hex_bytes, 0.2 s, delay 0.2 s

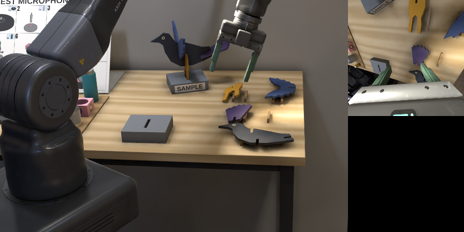R 110 511 1387, -35 93 -12, 94 34 -7, 80. Base. Camera 633, -3 41 91, 100 6 0

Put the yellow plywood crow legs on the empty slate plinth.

A648548436B481589845D800800800
